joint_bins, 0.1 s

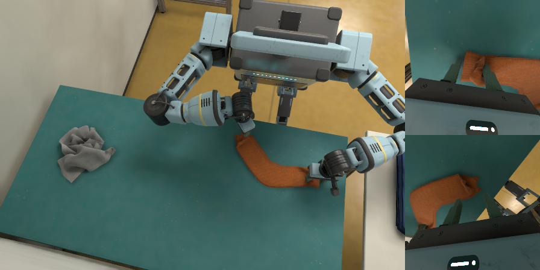R joints 108 32 -74 135 93 -99 155, 315 -89 925, -6 7 -100, -79 -61 1, 50. L joints 98 55 -77 119 80 -87 68, 444 229 835, 1 -10 -100, 11 -99 10, 50. Torso joints 378. Base. Camera 901 -79 2106, -40 -12 -91, -21 98 -4

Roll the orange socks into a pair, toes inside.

128 129 128 129 128 128 128 117 128 127 129 129 128 129 129 86 128 128 128 128
